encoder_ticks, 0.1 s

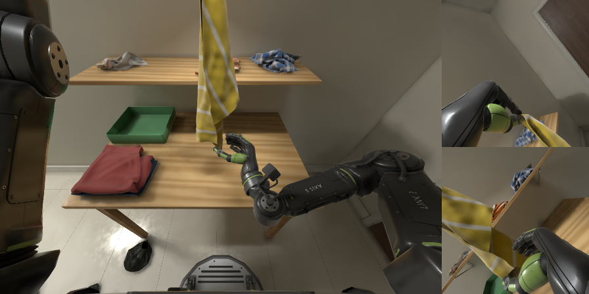R joints 75 36 -109 138 -29 -88 -171, 434 -10 278, 57 82 1, 82 -57 0, 52, tips 15 13 125, 21 80 125, 4 81 125, -12 81 122, -27 83 109. L joints 117 9 -25 41 86 -83 -19, 533 33 723, 28 -58 -76, -33 69 -65, 0, tips 13 -40 125, 17 -51 126, 6 -45 63, -10 -43 56, -22 -42 51. Torso joints 393. Base. Head 0 46. Camera 103 -1 604, 70 0 -72, 0 -100 0
2906,2459,809,3614,1715,1050,104,52,15,13,125,21,80,125,4,81,125,-12,81,122,-27,83,109,3383,2153,1764,2513,3032,1103,1830,0,13,-40,125,17,-51,126,6,-45,63,-10,-43,56,-22,-42,51,393,0,0,2048,2047,2570

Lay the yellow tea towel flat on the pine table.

2955,2411,779,3580,1751,1034,142,52,15,13,125,21,81,126,4,80,124,-12,81,122,-27,83,109,3382,2154,1764,2514,3032,1103,1830,0,18,-64,115,21,-29,116,6,-45,63,-10,-43,56,-21,-42,51,394,0,0,2048,2047,2570
